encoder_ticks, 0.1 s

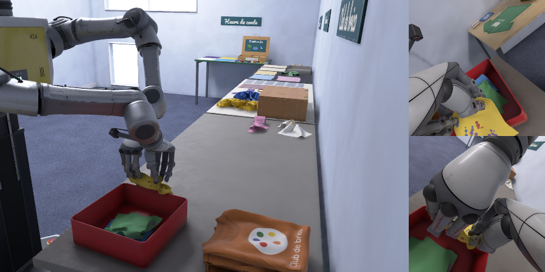R joints 68 44 -70 80 109 -55 -52, 697 -125 147, 0 1 -100, 3 100 1, 0, tips 17 39 134, 26 52 135, 9 55 136, -11 51 132. L joints 102 17 -133 78 25 21 74, 614 -132 147, 0 -1 -100, 3 100 -1, 0, tips 16 -38 135, 26 -54 136, 6 -54 136, -12 -52 132. Torso joints 784. Base. Camera 1094 -924 586, -29 90 -33, 95 32 3
2820,2554,1247,2953,3293,1419,1460,0,17,39,134,26,52,135,9,55,136,-11,51,132,3204,2242,532,2936,2330,2289,2887,0,16,-38,135,26,-54,136,6,-54,136,-12,-52,132,784,0,0,2048

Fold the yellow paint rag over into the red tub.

2806,2560,1254,2942,3297,1413,1436,0,20,73,119,20,34,127,6,43,130,-12,52,132,3193,2217,533,2911,2335,2285,2891,0,20,-73,119,19,-35,126,5,-45,131,-12,-51,132,784,0,0,2048
